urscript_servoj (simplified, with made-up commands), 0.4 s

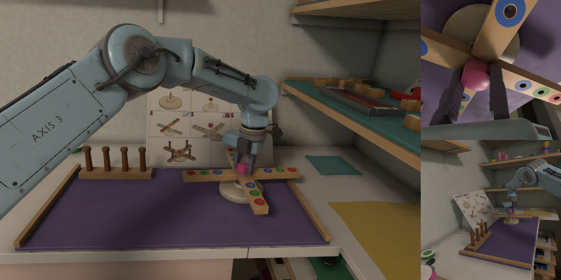R joints 31 58 -29 59 4 81 145, 544 -463 86, 1 -1 -100, -72 -69 0, 32. Torso joints 520. Camera -78 -294 418, 92 -9 -38, -8 -100 5
servoj([0.5459, 1.0079, -0.5125, 1.0235, 0.0611, 1.4185, 2.5331])
rq_move(141)
set_torso([0.520])

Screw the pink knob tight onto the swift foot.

servoj([0.5468, 1.0084, -0.5105, 1.0213, 0.0591, 1.4193, 2.5270])
rq_move(106)
